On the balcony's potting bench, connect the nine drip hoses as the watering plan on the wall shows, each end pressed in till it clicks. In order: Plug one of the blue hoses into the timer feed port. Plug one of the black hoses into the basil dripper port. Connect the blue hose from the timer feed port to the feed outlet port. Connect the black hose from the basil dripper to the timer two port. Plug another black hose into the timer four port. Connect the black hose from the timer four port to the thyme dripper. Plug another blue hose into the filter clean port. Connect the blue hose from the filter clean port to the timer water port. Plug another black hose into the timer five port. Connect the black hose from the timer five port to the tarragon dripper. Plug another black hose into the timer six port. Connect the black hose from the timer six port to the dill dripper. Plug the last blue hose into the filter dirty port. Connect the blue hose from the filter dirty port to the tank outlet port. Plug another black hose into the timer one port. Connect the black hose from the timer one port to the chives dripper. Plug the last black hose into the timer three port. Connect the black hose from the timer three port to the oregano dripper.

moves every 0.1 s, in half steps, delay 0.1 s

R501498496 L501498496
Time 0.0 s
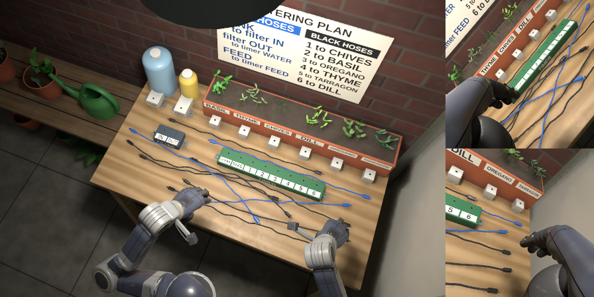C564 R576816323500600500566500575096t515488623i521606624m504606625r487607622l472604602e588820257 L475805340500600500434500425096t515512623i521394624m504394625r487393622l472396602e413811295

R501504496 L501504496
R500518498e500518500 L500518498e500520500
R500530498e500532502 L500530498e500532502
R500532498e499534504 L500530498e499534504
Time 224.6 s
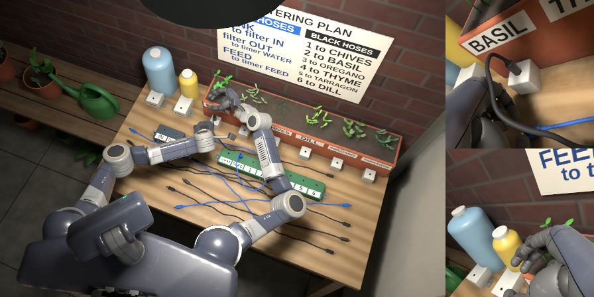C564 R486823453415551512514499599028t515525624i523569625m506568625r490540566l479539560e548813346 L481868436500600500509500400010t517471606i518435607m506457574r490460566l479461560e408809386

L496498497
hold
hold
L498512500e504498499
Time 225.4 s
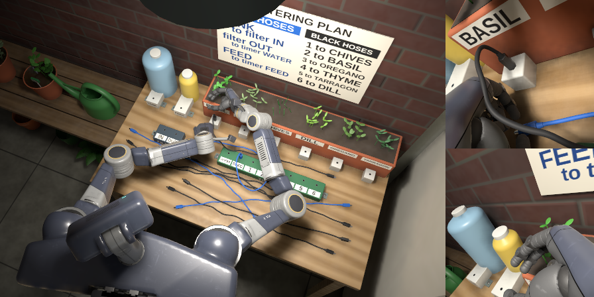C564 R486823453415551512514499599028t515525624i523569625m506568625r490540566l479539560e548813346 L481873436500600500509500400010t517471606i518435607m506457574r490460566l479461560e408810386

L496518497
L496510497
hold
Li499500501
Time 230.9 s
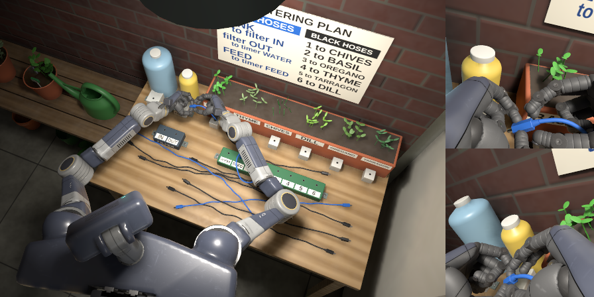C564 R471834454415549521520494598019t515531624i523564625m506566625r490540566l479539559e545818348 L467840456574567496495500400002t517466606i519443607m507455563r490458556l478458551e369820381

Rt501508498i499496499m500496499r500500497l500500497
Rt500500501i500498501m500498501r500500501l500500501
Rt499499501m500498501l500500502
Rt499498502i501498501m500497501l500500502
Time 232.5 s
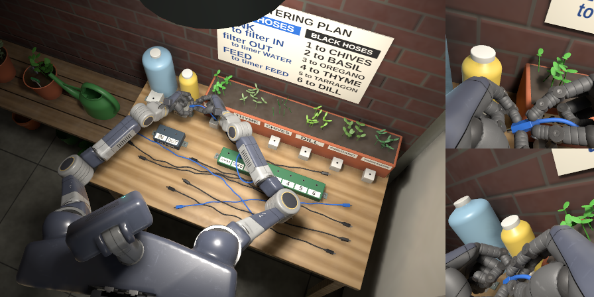C564 R471834454415549521520494598002t515538625i524554626m506556625r490540562l479539556e545817348 L467840456574567496495500400002t517466606i519443607m507455563r490458556l478458551e369820381

Rt500506498i499497499l500501498 Lt501495498i501505498r500499499
Rr500501498 Lt500498499i500502499r500499500
Rt501507498m500498499 Lt500501500i500499500r500501500
Rl500500499 Lt500502500i500498500r500501500
Rt500504499i499498499 Lt500504500i499497500
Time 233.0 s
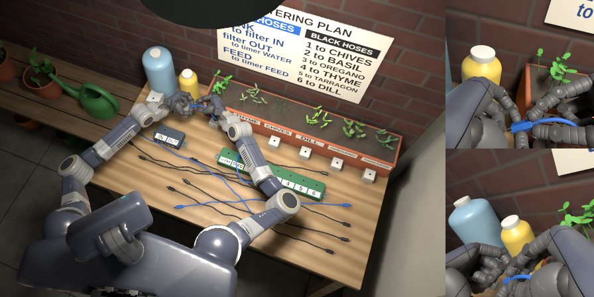C564 R471834454415549521520494598002t515538624i524553625m506556625r490541560l479540554e545817348 L468840456574567496495500400003t517466606i518442608m507455563r490457556l478458551e369820381

Rt500504499i499497499 Lt500505501i499496500
Rl501500500 Lt499511500i498487500m500501505r500501502l500501501
Rr500500501l501500501 Lt499512501i498485500m500502507r500501506l500502505
Lm500502508r500501505l500501504
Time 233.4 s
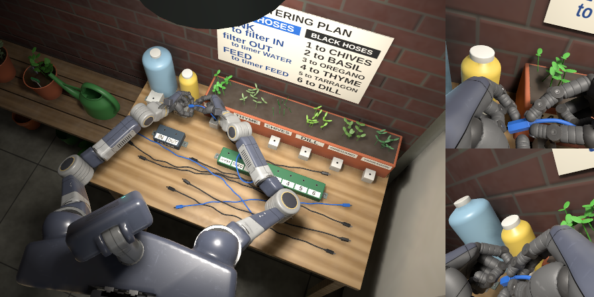C564 R471834454415549521520493598000t515539624i524553625m506555625r490541559l479540554e545817348 L468840456574567496495500400016t516475607i517433608m507456566r490459557l478459552e369820381

Lt500504500m500500506l500501503
Lm500499504r500500502l500500502
Lt500500499r500500502
Lm500500502r500500502l501500502
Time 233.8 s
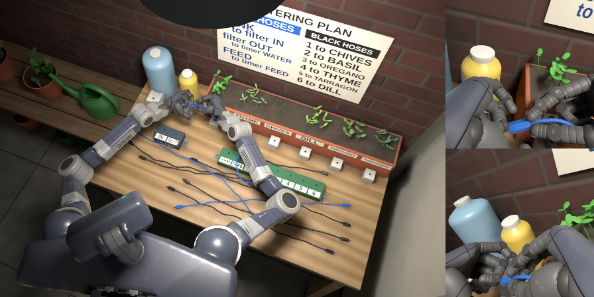C564 R471834454415549521520493598000t515539624i524553625m506555625r490541560l479540555e545817348 L468840456574567496495500400026t516481607i516425608m507457573r490460562l478460556e369820381

Lr500500502
L496498497r500500502l501500502
R498496498 L482492497m499499501r500500502
R498494498 L466484497e476494496
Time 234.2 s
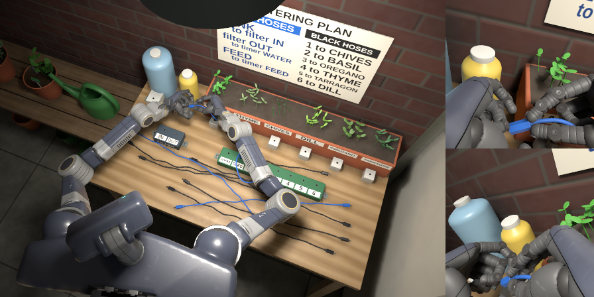C564 R471834454415549521520494598000t515539624i524553625m506555625r490541560l479540555e545817348 L467840456574567496495500400026t516481606i516424608m507457574r490460564l479460558e369820381

R499494496 L457474493l500501501e466490495
R497492493500502498500 L452468485500502502500m500500499
R496486485497502491500 L456464469501504504500
R494482475495500483500 L462464456501506506500
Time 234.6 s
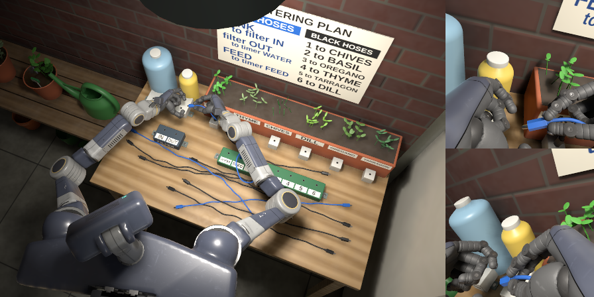C564 R471833454416550521521493598000t515539624i524553625m506555625r490541560l479540555e545816348 L459835455574567496495499400026t516481606i516424608m506456575r490460566l479461560e362819379

R491480464492500474500 L463472448501506508500
R490480458490502470500e521428509 L464480444502506510500e461494480
R489482456491502468500e513432510 L465488440500508510500e461494478
R489488456489502468500t501505498m500498499e504440513 L463492440501508508500e462498474
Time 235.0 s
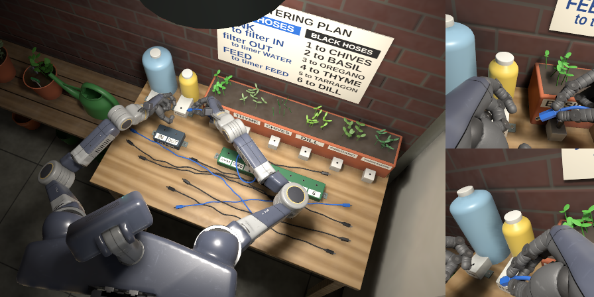C564 R470829447426565519520495598000t515539624i524553625m506555625r490541560l479540555e550803349 L450829444569572494491501400026t516481606i516424608m506456574r490460566l479461560e353818375

R489492456489504468500t501506498i499497499r500500499l500500499e498446516 L462498442501508508500e462502472
R489494456489502468500m500497499e493446519 L462498442500508510500
R489496456489502468500r500501498e489446521 L463498440500508510500
R489496456489502468500e482448526 L465498440500508510500
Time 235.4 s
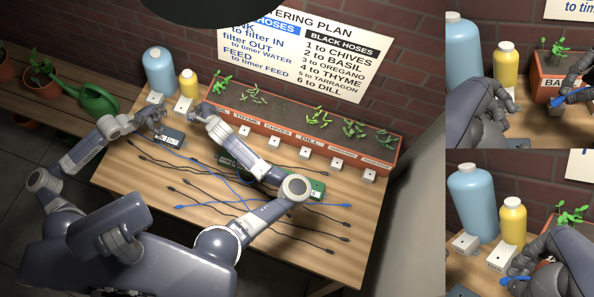C564 R469828438445582514522497598000t515539624i523553625m506555625r490541560l479540554e551791352 L442828431564576491486500401026t516481606i516424608m506456574r490460566l479461560e344818368

R487496455489502468500m500498499e476448527 L466498444501508508500
R488496458491502468500t501505498e474452526 L467498448501506508500
R491498466492502474500t501504499m500499499e474460522 L474498460501506506500
R494498475493500481500r500499501 L482498469501504504500
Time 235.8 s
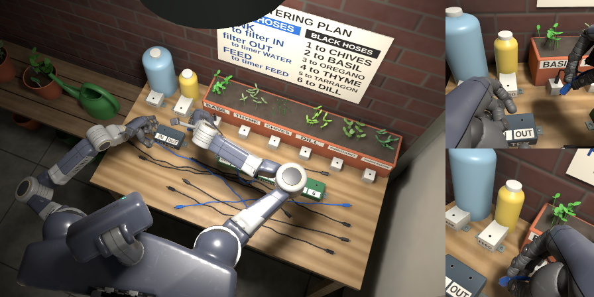C564 R467828428467594509523499597000t515539624i523553625m507554625r490542559l479540554e546779357 L434828419558581489481500402026t516481606i516424608m506456574r490460566l479461560e337818360

R496500485496500489500l500500501 L493500483499502504500
R499498494 L499498494
hold
hold
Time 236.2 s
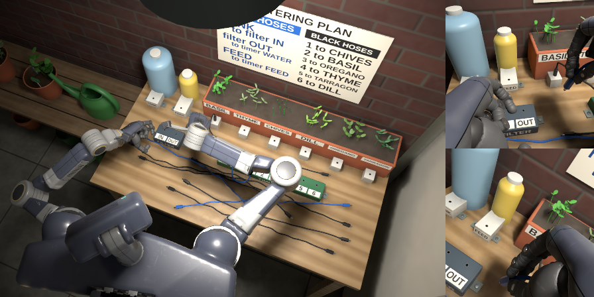C564 R467828425476597506524500597000t515539624i523552625m507555625r490541560l478540554e543775359 L431828415556582488479500402026t516481606i516424608m506456574r490460566l479461560e335818358

hold
hold
B501504500
B504514500
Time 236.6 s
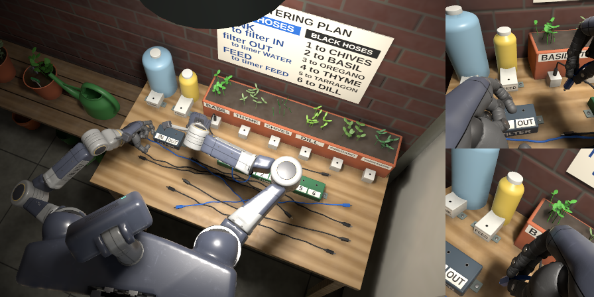C564 R467828425475597506524500597000t515539624i523552625m507555625r490541560l478540554e543775359 L432828415556582488479500402026t516481606i516424608m506456574r490460566l479461560e335818358

B507529500
B510542500
B513551500
B514553500
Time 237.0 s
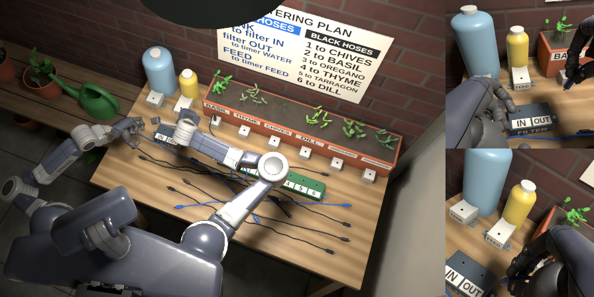C564 R454828430475597506524500597000t515539624i523552625m507555625r490541560l478540554e532775364 L419828420555582488479500402026t516481606i516424608m506456574r490460566l479461560e324818362

B512550500
B510541500
B507528500
B504513500
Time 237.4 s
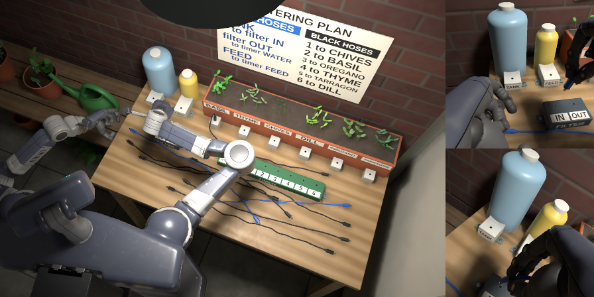C564 R431828439476597506524500597000t515539624i523552625m507555625r490541560l478540554e509775372 L396829429556582487479500402026t516481606i516424608m506456574r490460566l479461560e300818372

hold
hold
hold
hold
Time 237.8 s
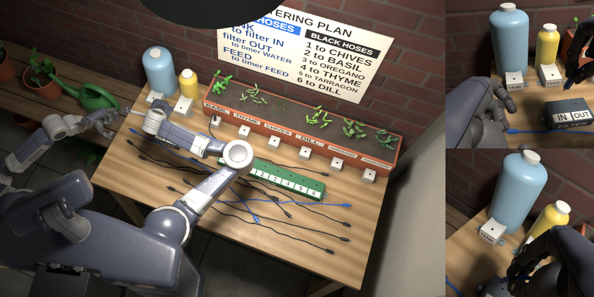C564 R433828438475597506524500597000t515539624i523552625m507555625r490541560l478540554e509775373 L398828428555582488478500402026t516481606i516424608m506456574r490460566l479461560e300818372

hold
hold
hold
hold
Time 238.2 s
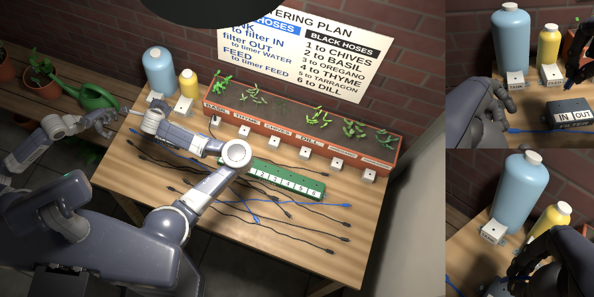C564 R431828439475597506524500597000t515539624i523552625m507555625r490541560l478540554e508775373 L396828429556582488479500402026t516481606i516424608m506456574r490460566l479461560e300818372

hold
hold
R513502518498510498500 L504508499507494505500
R528506541497520495500 L508518501515488510500
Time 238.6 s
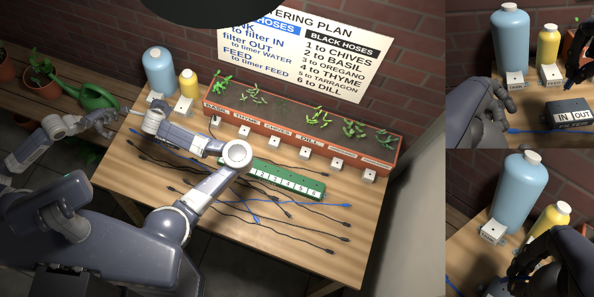C564 R432828439476597506525500597000t515539624i523552625m507554625r490541560l478540554e508775373 L397829429555583489479500402026t516481606i516424608m506456574r490460566l479461560e300818372

R536510556495526493500 L514522502518482513500
R543510563493530493500e468496525 L516524500522480515500
R547512566493530493500e464494527 L516526500524480516500
R546514568495530493500 L516526500522480515500
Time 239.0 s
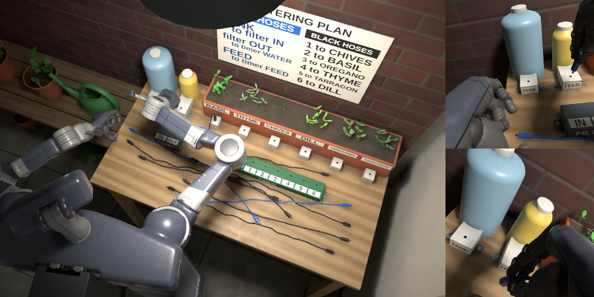C564 R441831453481598506544503590000t515539624i523552625m507554625r490541560l478540554e503775378 L399834430546588508492513401026t516481606i516424608m506456574r490460566l479461560e303820374

R545524565495532491500t501506498 L516526502522480515500
R541536561495530491500m499498499l501500499 L518528503524478516500
R533552548497522493500t501507498r500501499 L518530503524478518500
R522566530499514496500e466536521 L516530502524480516500
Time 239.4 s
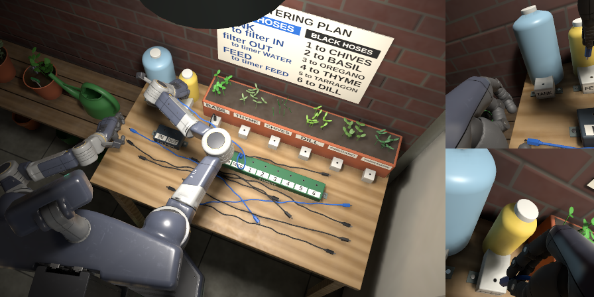C564 R450838467488599505563504578000t515539624i523553625m506554624r490541560l479540554e493778384 L402841432533590529505529405026t516481606i516424608m506456574r490460566l479461560e311825378

R512560514500508498500e478528513 L514526502520484513500
R504546503500504500500r500500499e487522508 L510522500515488510500
R500524498 L504512499507494505500
hold
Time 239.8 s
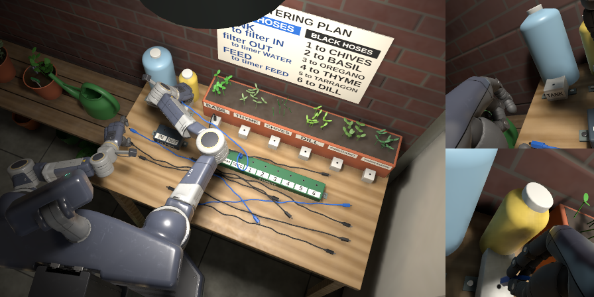C564 R452850471490599504567504574000t515539624i523553625m506554624r490542559l479540554e489784387 L405847433520588544512542410026t516481606i516424608m506456574r490460566l479461560e320829382

hold
hold
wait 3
L500500500
R500496498
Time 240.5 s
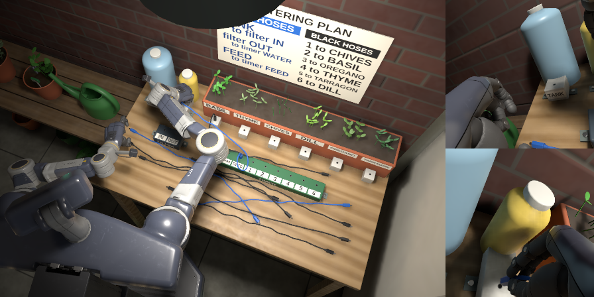C564 R452850471490599504567504574000t515539624i523553625m506554624r490542559l479540553e489785387 L404847433520588544512542410026t516481606i516424608m506456574r490460566l479461560e320829382

hold
R500498498
hold
R501504496
R501514492t501505498
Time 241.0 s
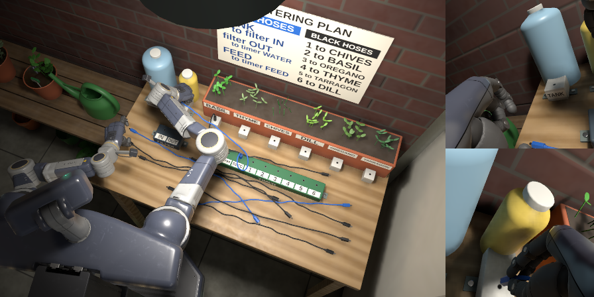C564 R452850471490599504567504574000t515539624i523553625m506554624r490542559l479540553e489785387 L404847433520588544512542410026t516481606i516424608m506456574r490460566l479461560e320829382

R503518490
R503516494
R498512498t501505499r500500501
R492508501m501499500
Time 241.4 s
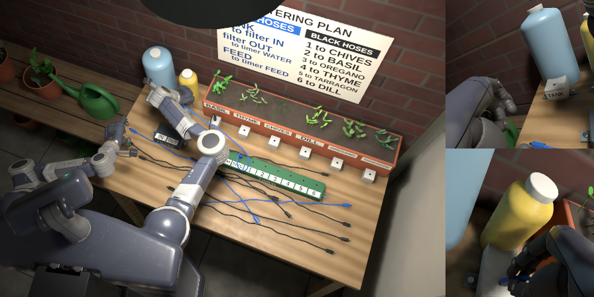C564 R453853470490599504567504574000t515539624i523553625m506554624r490542559l479540553e489787387 L404847433520588544512542410026t516481606i516424608m506456574r490460566l479461560e320829382

R491508503l500500501
hold
hold
hold
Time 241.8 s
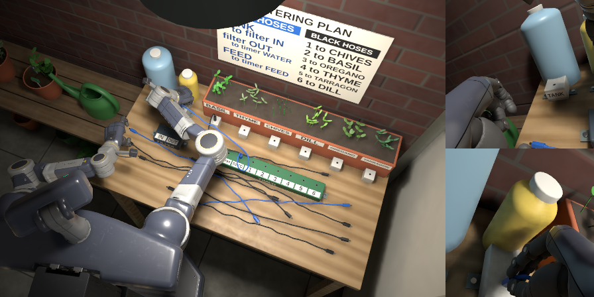C564 R452854470490599505567503574000t515539624i523552625m506554625r490542560l479540554e488787387 L404847433520588544512542410026t516481606i516424608m506456574r490460566l479461560e320829382

R498512498500500500500t500507498m500498499
R498516498r499500499l500500499
R497520495i499496499
R499526496r500500498l500501498
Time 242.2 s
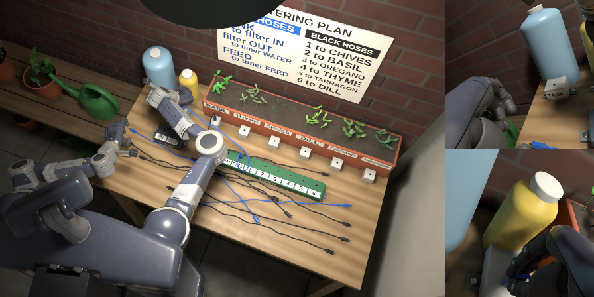C564 R452854471490599505567503574000t515539624i523552625m506555624r490542560l479540554e488788387 L404847433520588544512542410026t516481606i516424608m506456574r490460566l479461560e320829382

R499528496
R499532496
R501532496
hold
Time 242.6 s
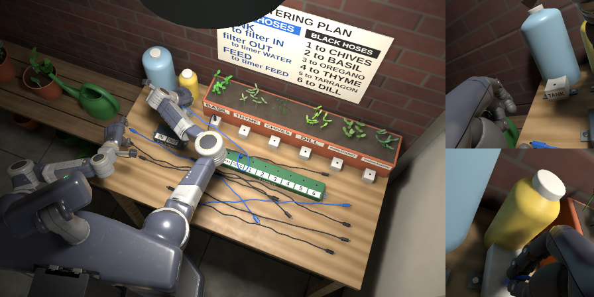C564 R451855470490599506567502574000t515538624i523551625m506555624r490542558l478541552e487789387 L404846433520587544512542410026t516481606i516424608m506456574r490460566l479461560e320829382

L502500502
hold
hold
R501520496498500500500
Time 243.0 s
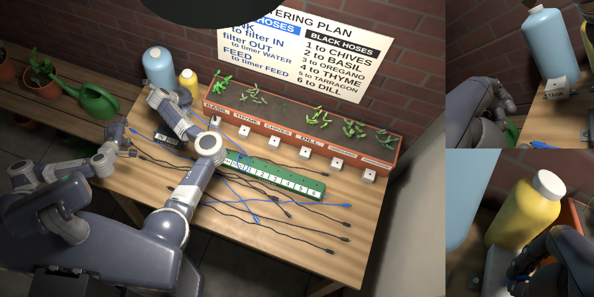C564 R451855471490599506567502574000t515538625i523551625m506555624r490542558l478541552e487789387 L404847433520588544512542410026t516481606i516424608m506456574r490460566l479461560e320829382

R500512498500500498500
R500510498
hold
hold
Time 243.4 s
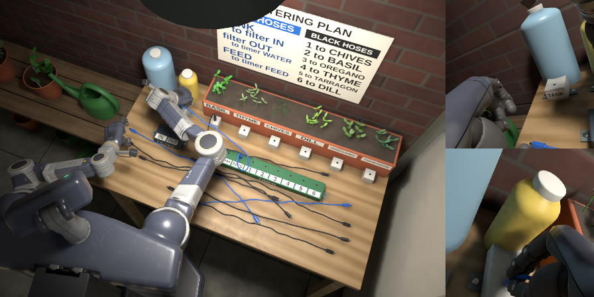C564 R451855471491599506567501574000t514538624i523551625m506555625r490542558l478541552e487789387 L404847433520588544512542410026t516481606i516424608m506456574r490460566l479461560e320829382

R501514496
R502518498
R503522496500500500500
R501530496e496510501
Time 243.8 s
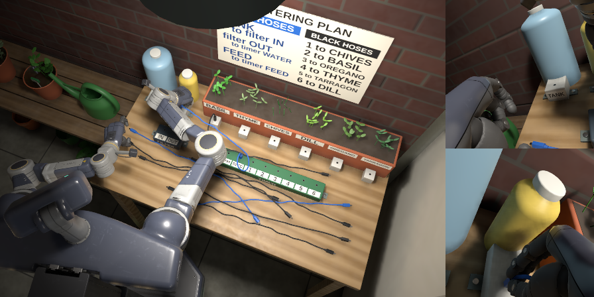C564 R451855471491599507567501574000t514538624i523551625m506555625r490542558l478541552e487789387 L404846433520587544512542410026t516481606i516424608m506456574r490460566l479461560e320829382

R501536496e491510505
R501540494
R501534496
hold
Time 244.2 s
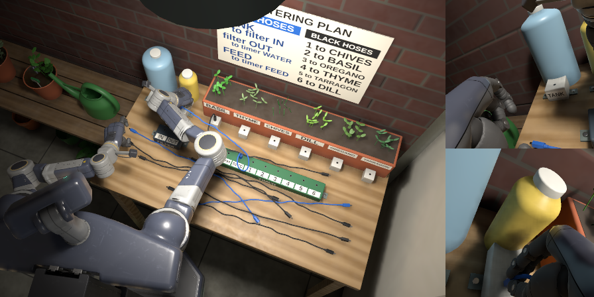C564 R452856470491599508567500574000t514538624i523551625m506555625r490542558l478541552e487788387 L404846433520587544512542410026t516481606i516424608m506456574r490460566l479461560e320830382

hold
R500520498
R500508498
R500498498
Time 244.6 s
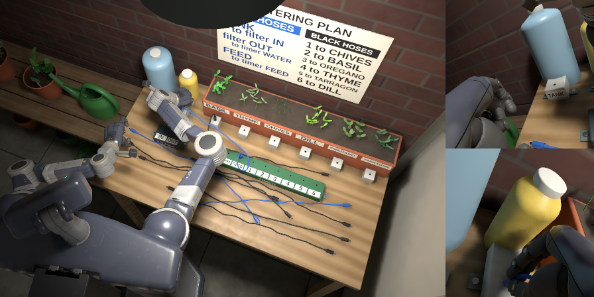C564 R452856470491599507567501574000t514538624i523551625m506556625r490542558l478541552e487789387 L404847433520588544512542410026t516481606i516424608m506456574r490460566l479461560e320830382

R500492498
R500492498
hold
Rm500496499
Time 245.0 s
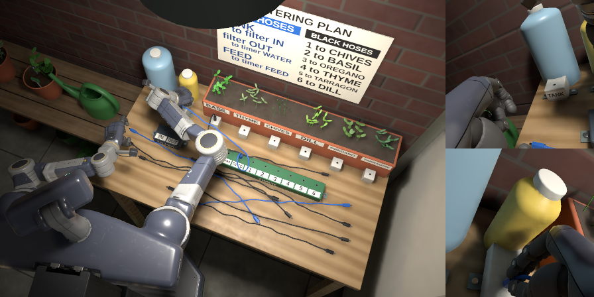C564 R452856471491599506567502574000t514538625i523552625m506556625r490542558l478541552e488788387 L404847434520588544512542410026t516481606i516424608m506456574r490460566l479461560e320830382

Rt502508498
Lt501496500i501504500
R498498498t502503499i500501500m500500499r500500501l501500501 Lt501495500i501505500
R500500498t501495499i501509500m500506499r500498503l500500503
Rt501489500i501515501m500511500r500498506l500499504
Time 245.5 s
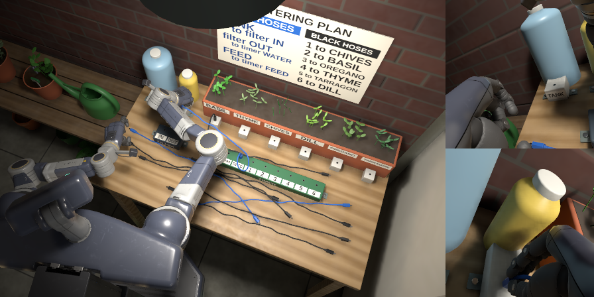C564 R452855471491599506567501574001t514538625i524553626m506556625r490542558l479541553e488788387 L404847433520588544512542410021t517478606i517428608m506456574r490460566l479461560e320830382

Rt501488500i500513500m500510500r500499504l500499503 Li500501500
Rt500492500r500500504 Lt499502500i500502499l500500499
R498498498t500497500m500502500r500500504l500500502 L500494498t499500500i500501500l500499500
R499476496r499500504 L500470498t500499499i500502499e504486513
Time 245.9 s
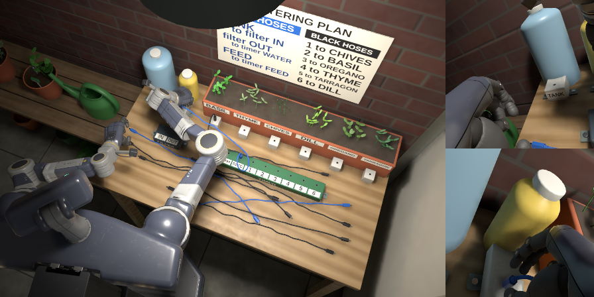C564 R452855471491599507567501574025t515527624i524566626m506567625r490540564l478540556e488788387 L404847433520588544512542410019t517477606i517430607m506456574r490460566l479461559e320830382

R497448491r499500504 L500444498t501499500i500499500e509476524
R495432481l500500501 L501438496e511476524
R487426466r500500501 L499446496e513480520
R480434446503500505500r501500498l501499501 L499468496e508488513
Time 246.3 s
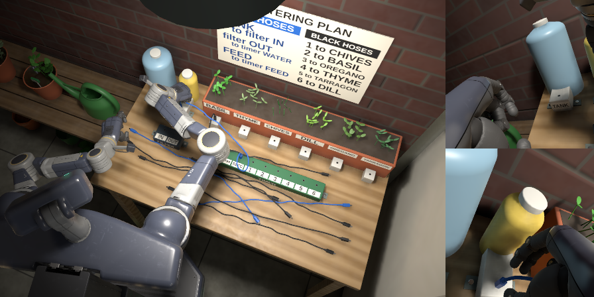C564 R451844468491599507567501574026t515526624i524567625m507567625r489540568l478540558e490783386 L404835433520588544512542410018t517476606i517430607m506456574r490460566l478460560e322826386

R472448429509498509500 L500490498
R470460419512498512500r500500498e547478469
R467470412514498514500e545484468
R465476412516498517500e543490468
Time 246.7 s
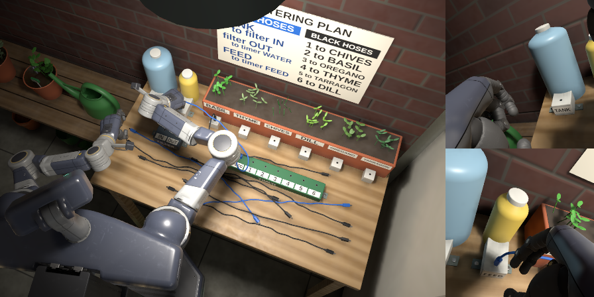C564 R443832450482597516566500575026t515526624i524567625m506567625r490540566l479539559e501775379 L404833433520588544512542410019t517476606i517430607m506456574r490460566l478460560e322824388

R467478414514498516500e537494471
R472482429510498514500e523496479
R480488448509498509500
R490494472
